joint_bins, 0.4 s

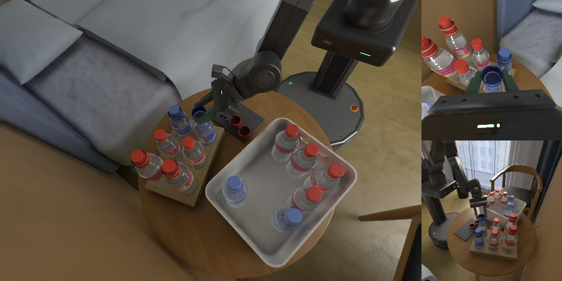R joints 21 57 94 -131 32 -26, 665 -283 896, 52 -63 -58, -77 -64 0, 47. Torso joints 483. Camera 899 -9 1450, -28 -32 -90, -54 83 -12

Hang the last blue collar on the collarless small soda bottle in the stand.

129 139 125 117 133 140 105 128
